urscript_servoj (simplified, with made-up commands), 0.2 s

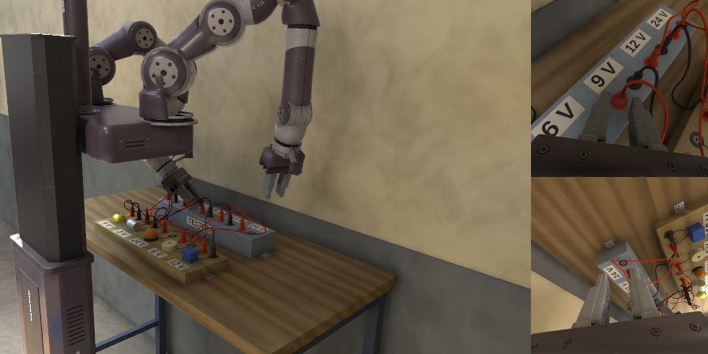R joints 46 47 -2 136 -113 -22 -4, 289 -313 1037, 13 36 -93, -94 33 -1, 27. L joints -5 59 50 101 -38 -67 153, 315 37 911, 37 -61 -70, -86 -51 -2, 28. Torso joints 898. Base. Camera -512 -1049 1348, 70 67 -25, 70 -71 5
right: servoj([0.7977, 0.8270, -0.0411, 2.3767, -1.9675, -0.3795, -0.0728])
right: rq_move(181)
left: servoj([-0.0902, 1.0253, 0.8688, 1.7691, -0.6691, -1.1657, 2.6688])
left: rq_move(180)
set_torso([0.898])
set_base([0.000, 0.000, 0.0000])

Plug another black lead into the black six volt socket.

right: servoj([0.7989, 0.8271, -0.0399, 2.3768, -1.9650, -0.3789, -0.0763])
left: servoj([-0.0180, 0.9386, 0.8830, 1.8638, -0.7130, -1.1568, 2.6240])
left: rq_move(172)
